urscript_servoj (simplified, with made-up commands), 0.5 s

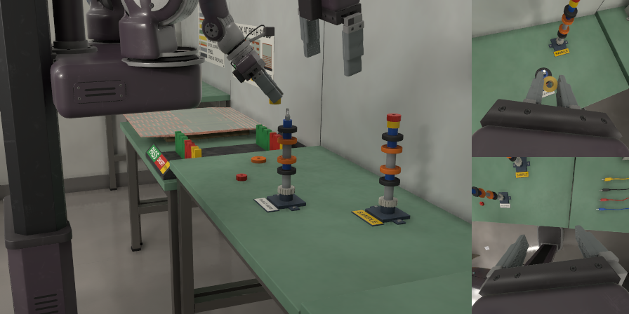R joints 29 -7 22 129 33 36 115, 323 -256 438, 23 23 -95, 17 -97 -20, 94. L joints 22 5 70 89 109 32 24, 450 225 291, 56 -32 -76, -49 -87 0, 28. Torso joints 883. Base. Camera -171 -1098 543, 35 90 -27, 93 -36 -1
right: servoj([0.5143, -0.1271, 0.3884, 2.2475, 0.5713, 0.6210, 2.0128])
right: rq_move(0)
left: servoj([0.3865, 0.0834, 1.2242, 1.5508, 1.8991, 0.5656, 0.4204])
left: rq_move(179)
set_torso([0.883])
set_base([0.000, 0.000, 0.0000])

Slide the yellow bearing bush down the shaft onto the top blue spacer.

right: servoj([0.5127, -0.1269, 0.3881, 2.2477, 0.5699, 0.6198, 2.0154])
left: servoj([0.3999, 0.1060, 1.2075, 1.5262, 1.8942, 0.5531, 0.4320])
left: rq_move(255)
set_base([0.000, 0.000, 0.0001])
